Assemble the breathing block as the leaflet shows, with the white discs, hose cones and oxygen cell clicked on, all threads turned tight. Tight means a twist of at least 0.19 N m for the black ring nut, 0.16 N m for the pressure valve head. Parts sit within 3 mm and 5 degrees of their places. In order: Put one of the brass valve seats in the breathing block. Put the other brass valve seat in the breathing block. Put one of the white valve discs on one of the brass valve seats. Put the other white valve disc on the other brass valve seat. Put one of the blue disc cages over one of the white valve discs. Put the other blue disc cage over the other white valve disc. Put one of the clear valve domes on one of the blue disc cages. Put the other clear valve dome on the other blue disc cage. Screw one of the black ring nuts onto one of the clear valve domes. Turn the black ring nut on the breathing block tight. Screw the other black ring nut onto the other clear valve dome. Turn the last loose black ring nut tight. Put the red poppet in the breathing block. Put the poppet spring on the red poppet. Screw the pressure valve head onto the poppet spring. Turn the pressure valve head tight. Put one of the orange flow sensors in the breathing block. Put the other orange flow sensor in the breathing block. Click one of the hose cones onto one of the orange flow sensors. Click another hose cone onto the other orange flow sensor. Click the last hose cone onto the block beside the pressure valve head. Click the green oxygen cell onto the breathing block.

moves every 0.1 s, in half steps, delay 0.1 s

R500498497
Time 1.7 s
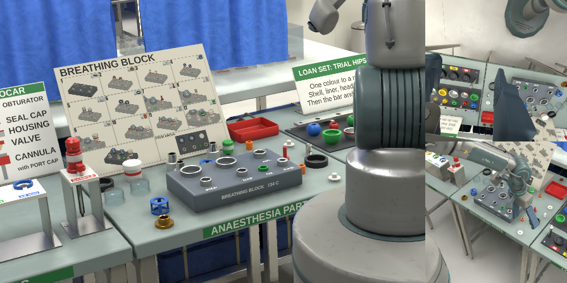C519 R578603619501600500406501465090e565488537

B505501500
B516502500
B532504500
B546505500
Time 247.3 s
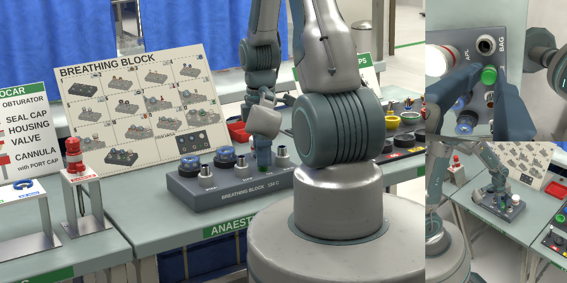C519 R515654626500600500511500401027e528509575

hold
R500512500
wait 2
R501506498
R501502498
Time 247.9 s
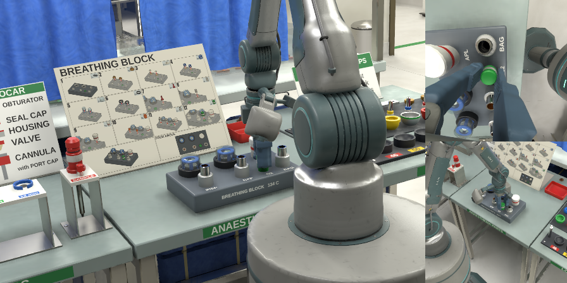C519 R515654626501600500511500401027e528510576

R501498498
R501498498500500500510
R501496498500500500509
hold
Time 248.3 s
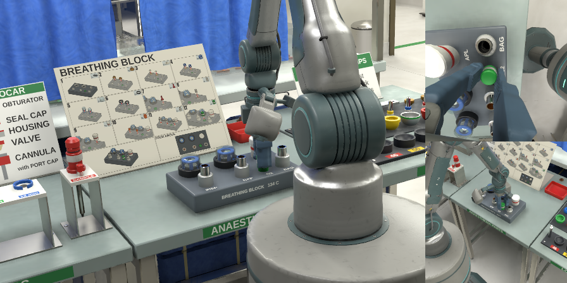C519 R515654626500600500511499401027e528510575

hold
R500498500
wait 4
R500488497
R500474497
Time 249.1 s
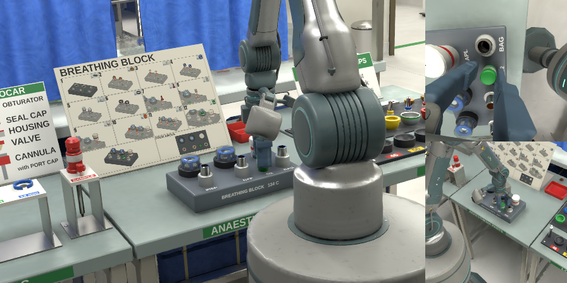C519 R515654626501600499511499401036e528510575

R501448496
R502424494
R504402488
R505392484500500500534
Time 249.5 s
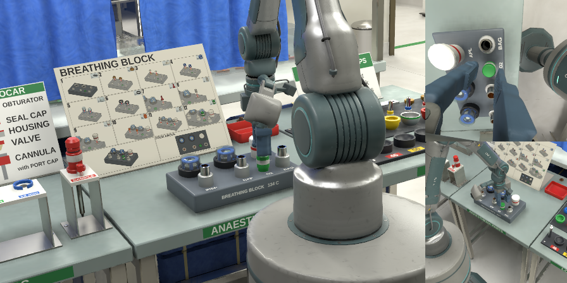C519 R515645626500600500511500401036e530505568

R505398476
R506418475500500500500
R505450479
R505476484500500500500
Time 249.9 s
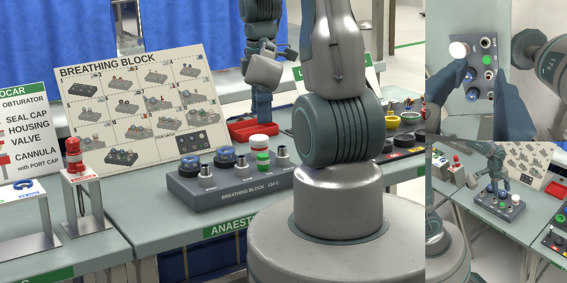C519 R516624622500600500511500401068e534499550

hold
hold
hold
hold
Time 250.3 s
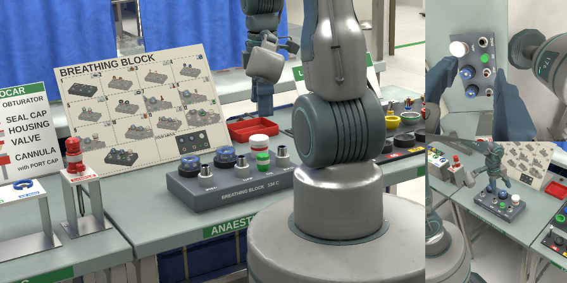C519 R517622620500600500511500401070e535498547

hold
hold
hold
hold
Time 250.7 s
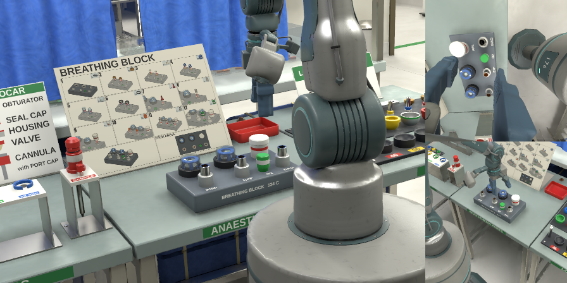C519 R517622620500600500511500401070e535498547

hold
hold
hold
hold
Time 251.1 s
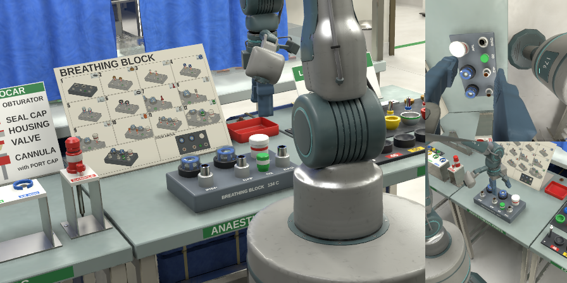C519 R517622620500600500511500401070e535498547

done
